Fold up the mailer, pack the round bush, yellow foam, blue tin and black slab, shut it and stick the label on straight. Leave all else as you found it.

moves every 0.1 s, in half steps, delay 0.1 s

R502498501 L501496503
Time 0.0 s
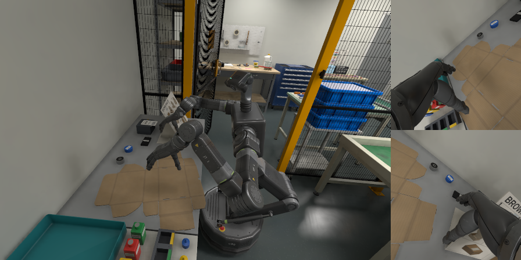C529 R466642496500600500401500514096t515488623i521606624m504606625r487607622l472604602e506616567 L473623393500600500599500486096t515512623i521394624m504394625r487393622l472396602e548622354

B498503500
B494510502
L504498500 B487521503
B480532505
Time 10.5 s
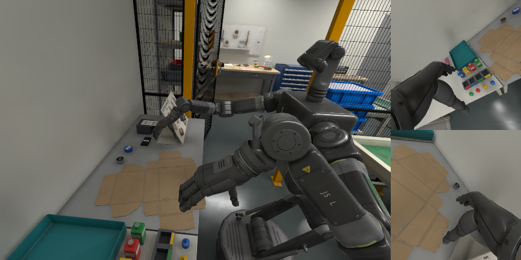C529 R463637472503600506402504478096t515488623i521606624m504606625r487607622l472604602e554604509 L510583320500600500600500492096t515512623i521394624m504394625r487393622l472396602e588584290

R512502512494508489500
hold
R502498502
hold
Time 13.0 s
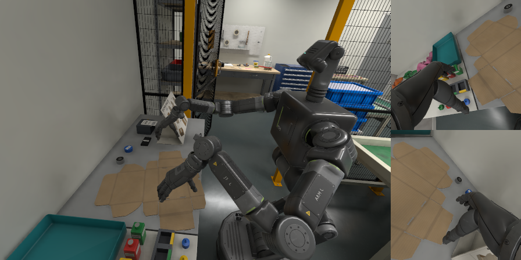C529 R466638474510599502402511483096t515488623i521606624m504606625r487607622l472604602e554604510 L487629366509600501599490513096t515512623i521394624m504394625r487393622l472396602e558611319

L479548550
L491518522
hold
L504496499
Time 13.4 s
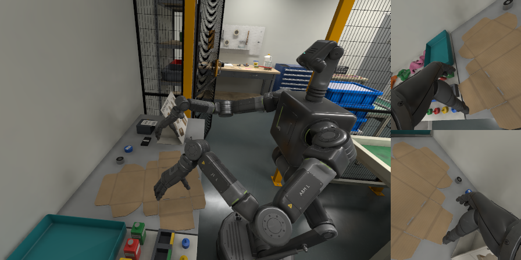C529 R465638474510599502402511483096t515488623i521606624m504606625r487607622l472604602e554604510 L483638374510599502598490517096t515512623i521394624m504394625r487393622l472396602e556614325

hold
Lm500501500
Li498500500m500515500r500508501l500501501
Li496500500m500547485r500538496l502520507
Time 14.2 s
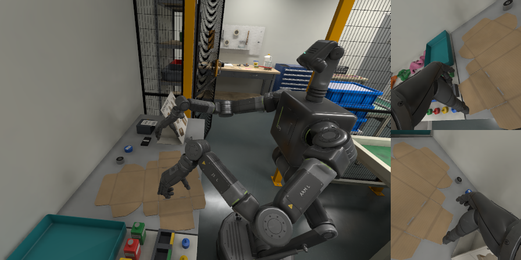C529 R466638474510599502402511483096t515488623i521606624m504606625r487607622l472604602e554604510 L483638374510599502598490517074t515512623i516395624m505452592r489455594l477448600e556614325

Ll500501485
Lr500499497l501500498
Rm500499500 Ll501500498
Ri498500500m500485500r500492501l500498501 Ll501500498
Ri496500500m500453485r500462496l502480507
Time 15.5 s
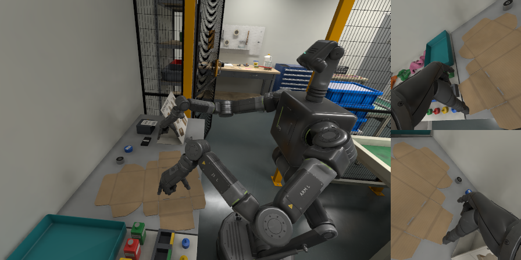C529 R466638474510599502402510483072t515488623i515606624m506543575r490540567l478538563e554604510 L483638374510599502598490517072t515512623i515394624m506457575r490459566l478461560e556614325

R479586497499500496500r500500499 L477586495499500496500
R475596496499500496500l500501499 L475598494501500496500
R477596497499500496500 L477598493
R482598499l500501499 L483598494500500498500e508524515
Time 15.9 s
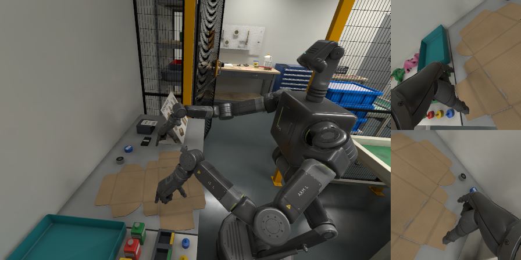C529 R462651473513599502402513483072t515488623i515606624m506543575r490540566l479538561e553607504 L479651373513599502598487517072t515512623i515394624m506457575r490459566l478461560e557618327

R490592499 L489592495e508522515
R496576501 L498576498e508520513
R500558500l500500499 L502558502
R504544501 L504544501
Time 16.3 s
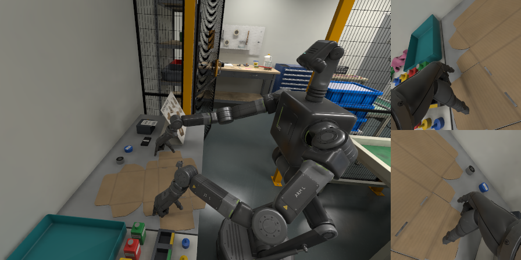C529 R459671473514599502403514483072t515488623i515606624m506543575r490540566l479539560e551610494 L477671372514599502597486517072t515512623i515394624m506457575r490459566l478461560e560623331

R504528499 L502528502
R504512501
R504510501502500498500
L502510500
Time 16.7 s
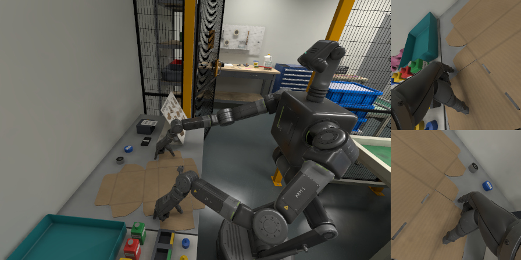C529 R459675473512599501402512483072t515488623i515606623m506543575r490540566l478539560e551611493 L477674373512599502598488517072t515512623i515394624m506457575r490459566l478461560e560624331

hold
R505508503
R511504505 L512504500
R523500507 L523500503
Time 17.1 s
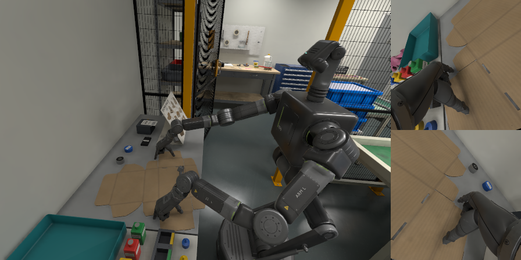C529 R459675473512599502402512482072t515488623i515606623m506543575r490540566l478539560e552612494 L477675373511599502598488517072t515512623i515394624m506457575r490459566l478461560e561624331

R544498512501504496500i501498501 L531498506501504494500
R567496517499508496500e547534576 L534496509501508496500i501504502
R584496522500512498500i500496502 L538496513502512498500
R590498523500516498500 L538498515500514498500i501505502
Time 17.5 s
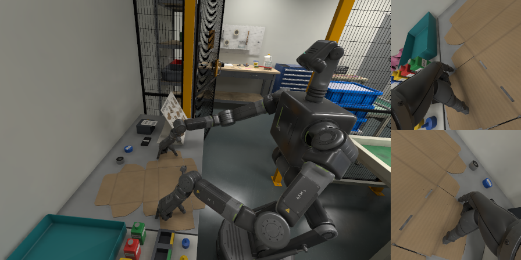C529 R467674475513599502402513486072t515488623i516607623m506543575r490540566l478539560e560618507 L481674374513599502598487514073t515512623i515393623m506457575r490459566l478461560e564625328

R592498521500516498500i500497501 L537498515500516498500
R590498519499516496500 L533500515500516498500
R592498519499516496500 L533500517500516498500
R590500519500516498500i500498501 L533500517500516498500
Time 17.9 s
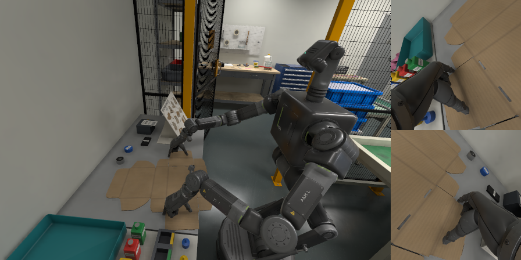C529 R482674478513599500401513495071t515488623i516605624m506543575r490540566l478539560e570623516 L487674376513599500599487505072t515512623i515395624m506457575r490459566l478461560e566626326

R583500516500514498500 L533500515500514498500
R573500514500512498500 L529500516502514498500
R560498511500510498500e537500531 L522500513502510498500
R548500509500508498500 L518500510500508498500
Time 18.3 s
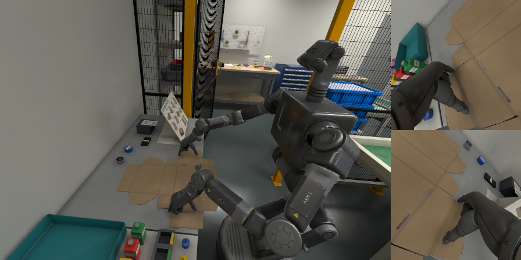C529 R497674481513599499401513504071t515488623i516605624m506543575r490540566l478539560e581626525 L493674379513599499599487496072t515512623i515395624m506457575r490459566l478461560e568626324

R527500504i499499500
R512500502500502498500 Li501501500
hold
hold
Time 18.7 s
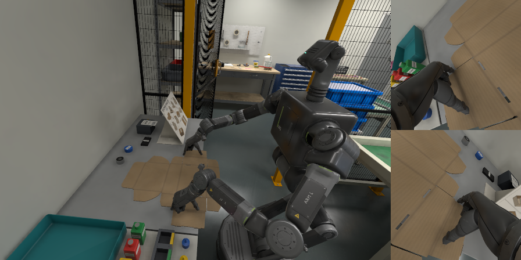C529 R503674482513599498401513508070t515488623i515603625m506543575r490540566l478539560e585625528 L495674380514599498599486493071t515512623i515395624m506457575r490459566l478461560e569626323

R502500500i500502499
Ri500503499
R502490500t500504501i500496501 L502490500i500498500
R502460500t500509501i500490501 L502460500
R494436499500504498500t500511501i500488501 L501434506500504500500i500498499
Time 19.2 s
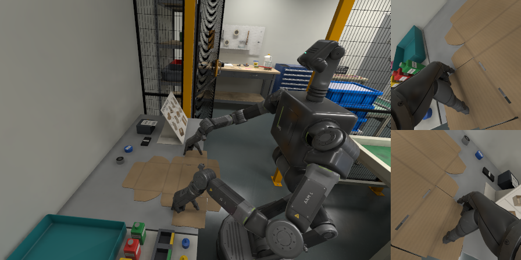C529 R504673482514599498401514508066t515490624i515600625m506543575r490540566l478539560e585625528 L495673380514599498599486493071t515512623i516396624m506457575r490459566l478461560e568626323

R467444495499514496500t500512500i500492499 L499436520503518504500
R441474486499524494500t500511495i500492491 L499460536503530506500
R417502482499534490500t500512488i500490485 L497478547503538508500e484488502
R402514480497540490500t501512483i501490483 L495484551503542510500
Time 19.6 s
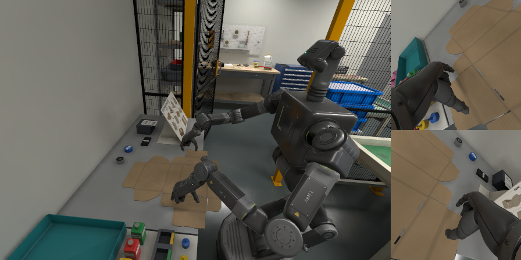C529 R496665481516599496403517518043t515506622i515585621m506543575r490540566l478539560e578623525 L494663385511599498597489480072t515512623i516395624m506457575r490459566l478461560e566623323

R398522480497542490500t500509487i501492490 L495486551505542509500
R411518483499538492500t500505493i501497496 L497486551505542509500
R448510489499524496500t500503497i501497499 L499486551505542509500
Rt500502499i500496499 L501486550503544510500
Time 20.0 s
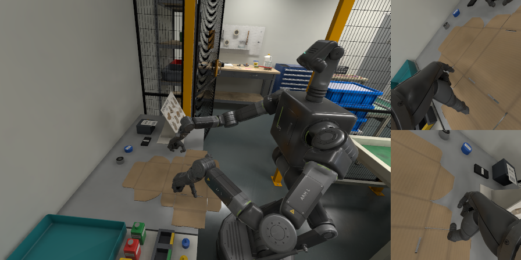C529 R477669476522597489413525543027t516517607i516576608m506543575r490540566l478539560e561620505 L493661396504600498586496450072t515512623i516395623m506457575r490459566l478461560e562621325

Rt499500500i500499500 L503494552503544508500
R502498502t500500501 L503504550503544504500
Rt501501500 L503516546502544502500
L502520544502542500500
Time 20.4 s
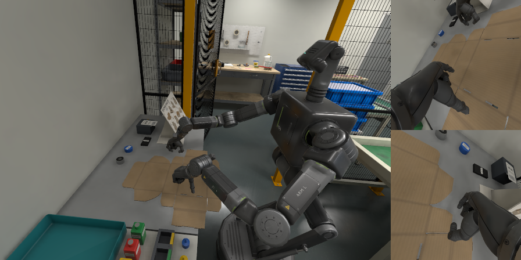C529 R477670477521597488413524544026t516518607i516575608m506543575r490540566l478539560e561620504 L493662406500600499568499426072t515512623i516395623m506457575r490459566l478461560e559620328

L504524544500544500500
L506522544500544502500
L506522542500544502500
L506522542502540500500
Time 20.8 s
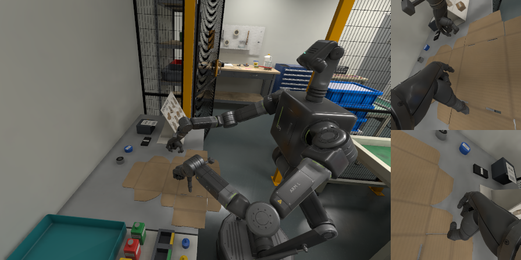C529 R477670477521597489413524543025t517519606i516575608m506543575r490540566l478539560e561620504 L493666413500600499547500412072t515512623i516395623m506457575r490459566l478461560e556621333

L505528536500534500500
L504534528500524500500
L502538516
L503540508500504500500
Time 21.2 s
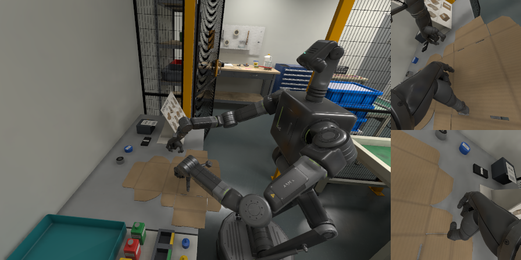C529 R477670477521597488413524543025t517519606i516575608m506543575r490540566l478539560e561620504 L494673420500600500527500404072t515512623i516394623m506457575r490459566l478461560e553622342

L504536501
L504528501
L504526499
L504526497498500498500i500499500
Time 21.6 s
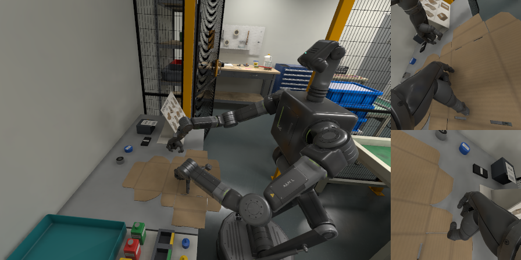C529 R477669477521597489413524543025t517519606i516575608m506543575r490540566l478539560e561620504 L494676420499600501527501404074t515515622i515396624m506457575r490459566l478461560e553623343

Lt500496501
Li500498499
Lt500495502i500497499
Lt500494502
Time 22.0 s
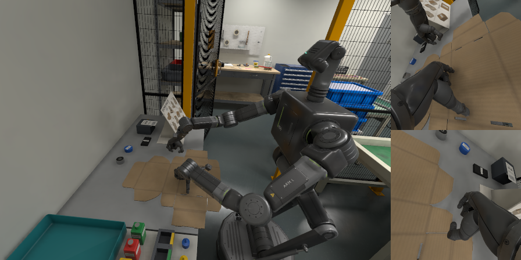C529 R477669477521597489413524543025t517519606i516575608m506543575r490540566l478539560e561620504 L494676421499600501527501404074t515516622i515396624m506457575r490459566l478461560e553623343

R498500500
R496500501 Lt501493502
Li501497498
Lt501492503
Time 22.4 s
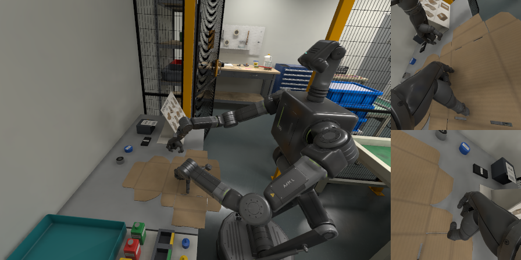C529 R477669477521597489413524543025t517519606i516575608m506543575r490540566l478539560e560620504 L494676420499600501527501404074t515515622i515395624m506457575r490459566l478461560e553623343

hold
Lt501491503
R498502500 Lt500490503
R502514498
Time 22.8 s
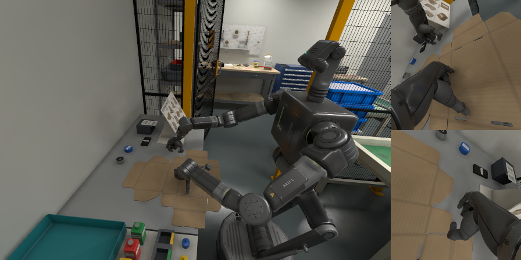C529 R477669477521597488413524543025t517519606i516575608m506543575r490540566l478539560e560620504 L494676421499600501527501404073t515515622i515396624m506457575r490459566l478461560e553623343

R503530495 Lt500490503i500495498
R507544493500502498500 Lt500489503
R507546493
R509534493 Li501495498
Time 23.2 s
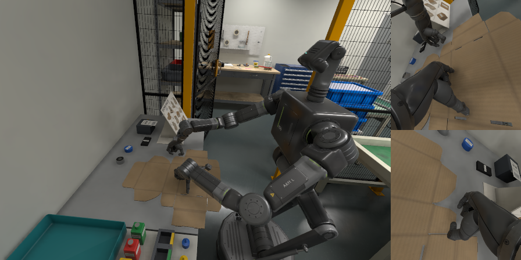C529 R478676475522597488414525544025t517519606i516575608m506543575r490540566l478539560e562622502 L494676420499600500527500404073t515514622i515395624m506457575r490459566l478461560e553623343

R513518492e509508507 Lt501489503
R517504490 Lt500488503
R519504491
R513500494
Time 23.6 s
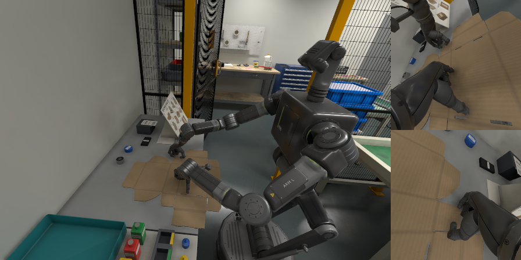C529 R480678474521597488414524544025t517519606i516576607m506543575r490540566l478539560e563623503 L494676420499600500527500404073t515513623i515394624m506457575r490459566l478461560e553623343

R510496497i500498500
R506488497i500496500
R504480497i500494500 Lt500489502i500496498
R501474494500500500500i501493499 Lt499490502
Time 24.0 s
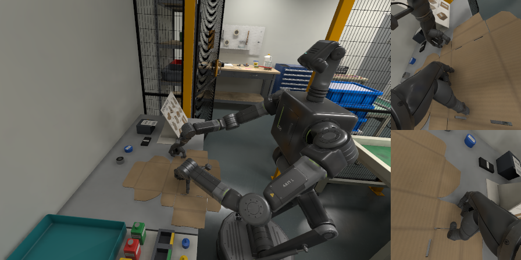C529 R482677473521597488414524544027t517519606i516579608m506543575r490540566l478539560e564624504 L494676420499600500527500404073t515514622i516394624m506457575r490459566l478461560e553623343

R501472492i501492499 Lt499491502i499496498
R502472488i501491498 Lt499492502
R502472486i501491498 Lt499493501
R502480486i501490497 Lt499493501
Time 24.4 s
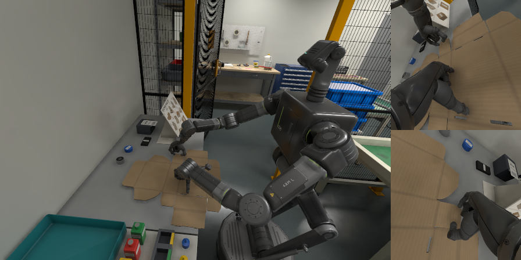C529 R482671472521597489414524545026t517519606i516578609m506543575r490540566l478539560e563623504 L494676420499600500526500404073t515514622i516395624m506457575r490459566l478461560e553623343

Ri502490497 Lt499494501
Ri502490497
hold
Lt499493501
